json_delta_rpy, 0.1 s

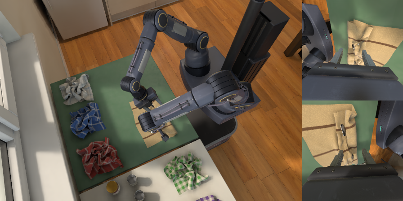R 441 38 875, -40 26 -88, -91 3 42, 60. L 444 123 873, -41 -22 -88, 91 -3 -42, 60. Base. Camera 651 490 1867, -19 -44 -88, -90 44 -3

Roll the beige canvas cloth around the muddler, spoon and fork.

{"right": {"position": {"x": -3.0, "y": 0.0, "z": 0.8}, "rotation": {"roll": -0.1, "pitch": -3.4, "yaw": 0.0}}, "left": {"position": {"x": -4.1, "y": 0.3, "z": 0.7}, "rotation": {"roll": -0.1, "pitch": -3.9, "yaw": 0.0}}}
